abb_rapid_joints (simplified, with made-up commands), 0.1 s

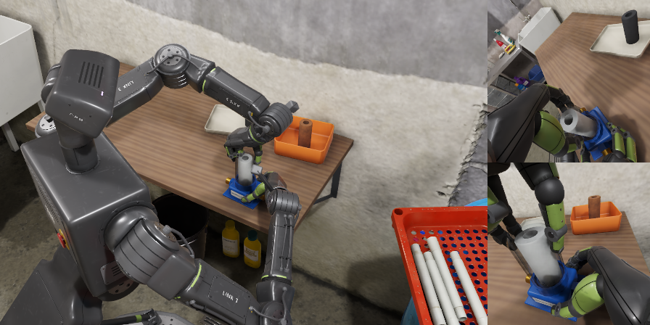R joints 35 30 -43 105 65 -54 38, 460 8 28, -25 68 -69, 93 37 2, 63, tips 16 4 126, 23 82 126, 6 82 125, -10 43 56, -22 42 51. L joints 108 -2 -110 74 -69 114 -5, 446 31 131, -1 0 -100, 28 -96 0, 50, tips 16 -14 124, 24 -79 125, 6 -78 125, -10 -43 56, -22 -42 51. Torso joints 336. Base. Camera -158 -826 1063, 43 61 -67, 81 -58 -1
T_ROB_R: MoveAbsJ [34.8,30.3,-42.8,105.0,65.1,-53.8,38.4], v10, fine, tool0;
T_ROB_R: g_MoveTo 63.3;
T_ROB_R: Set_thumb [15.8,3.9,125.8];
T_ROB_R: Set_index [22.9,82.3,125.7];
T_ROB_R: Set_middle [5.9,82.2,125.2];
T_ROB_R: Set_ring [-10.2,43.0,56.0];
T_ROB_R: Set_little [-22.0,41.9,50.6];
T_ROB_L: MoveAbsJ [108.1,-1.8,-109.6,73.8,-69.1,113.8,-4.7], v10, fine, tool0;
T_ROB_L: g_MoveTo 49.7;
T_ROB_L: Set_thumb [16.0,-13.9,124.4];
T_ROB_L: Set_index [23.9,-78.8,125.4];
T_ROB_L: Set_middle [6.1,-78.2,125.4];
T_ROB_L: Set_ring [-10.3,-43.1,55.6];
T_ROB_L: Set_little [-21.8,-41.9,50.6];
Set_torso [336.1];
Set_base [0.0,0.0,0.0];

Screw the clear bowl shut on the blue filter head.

T_ROB_R: MoveAbsJ [34.9,30.2,-42.9,104.7,65.2,-54.2,38.5], v30, fine, tool0;
T_ROB_R: g_MoveTo 48.3;
T_ROB_R: Set_thumb [16.8,40.9,121.8];
T_ROB_R: Set_index [21.9,60.3,122.7];
T_ROB_R: Set_middle [4.6,63.7,120.3];
T_ROB_R: Set_ring [-10.6,42.4,55.8];
T_ROB_R: Set_little [-21.6,41.9,50.5];
T_ROB_L: MoveAbsJ [113.8,-0.2,-112.9,86.1,-77.2,105.2,-22.8], v500, fine, tool0;
T_ROB_L: g_MoveTo 34.9;
T_ROB_L: Set_thumb [19.0,-57.1,110.5];
T_ROB_L: Set_index [21.3,-53.7,119.4];
T_ROB_L: Set_middle [5.8,-55.6,118.2];
T_ROB_L: Set_ring [-10.5,-43.4,55.4];
T_ROB_L: Set_little [-21.4,-41.9,50.6];
Set_base [0.2,-0.1,0.0];
